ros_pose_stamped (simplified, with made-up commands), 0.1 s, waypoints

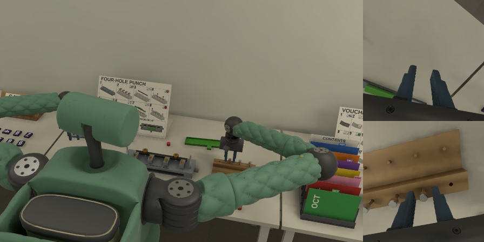R 750 -353 59, 0 0 -100, 0 100 0, 28. L 603 393 172, 0 0 -100, -34 94 -1, 26. Base. Camera -670 -395 1296, 79 16 -59, 21 -98 2
right_pose: {position: {x: 0.7498, y: -0.3529, z: 0.0589}, orientation: {x: 0.002, y: 1.000, z: -0.002, w: 0.001}}
right_gripper: {position: 0.0284}
left_pose: {position: {x: 0.6027, y: 0.3928, z: 0.1720}, orientation: {x: -0.173, y: 0.985, z: -0.003, w: 0.001}}
left_gripper: {position: 0.0255}
base: {forward: 0.0000, left: 0.0000, turn_left: 0.000}

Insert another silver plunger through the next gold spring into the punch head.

right_pose: {position: {x: 0.7504, y: -0.3527, z: 0.0594}, orientation: {x: 0.004, y: 1.000, z: -0.001, w: 0.001}}
left_pose: {position: {x: 0.6029, y: 0.3925, z: 0.1720}, orientation: {x: -0.168, y: 0.986, z: -0.001, w: 0.000}}
